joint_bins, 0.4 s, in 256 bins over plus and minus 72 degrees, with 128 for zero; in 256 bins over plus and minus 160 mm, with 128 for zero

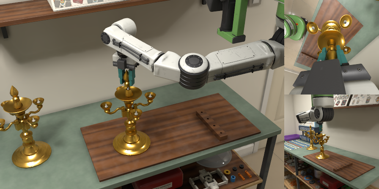R joints -91 83 73 65 -76 -102 -106, 653 505 349, 0 1 -100, 71 71 0, 33. Torso joints 597. Base. Camera -475 847 1035, 79 -28 -54, -36 -93 -4

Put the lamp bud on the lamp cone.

128 126 128 128 129 129 128 0 128 128 128 128
